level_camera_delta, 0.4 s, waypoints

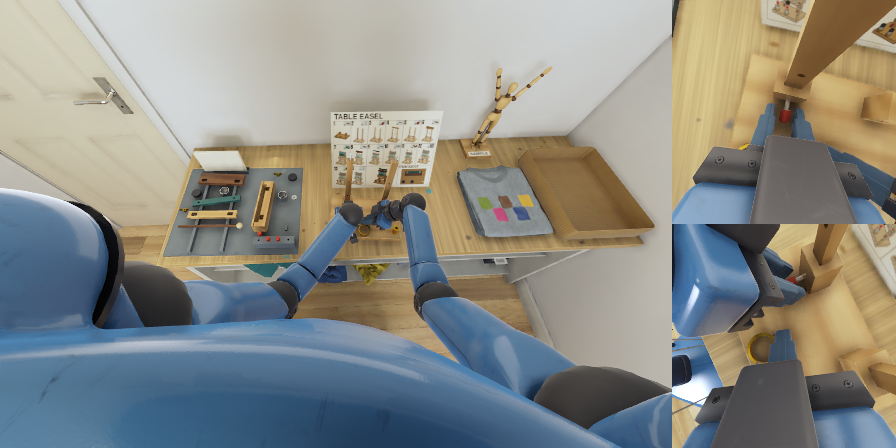R 115 813 464, -57 80 19, 28 -3 96, 0. L 43 813 501, -1 83 55, 100 0 1, 27. Base. Camera 1593, 0 87 48, 100 0 0

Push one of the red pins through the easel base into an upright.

R499518490496499499501 L501501497501505500501 B500500500
